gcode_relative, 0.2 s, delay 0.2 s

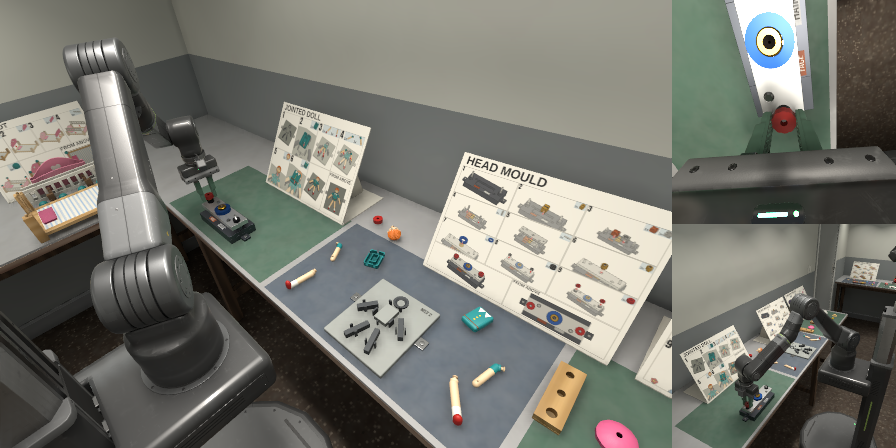R 380 535 83, 0 0 -100, -100 9 0, 27. Base. Camera 35 -532 687, 50 62 -60, 72 -69 -11

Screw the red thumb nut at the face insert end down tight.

G91 G1 X0.5 Y-0.1 Z0.1 A0.0 B0.0 C6.7 S38.4
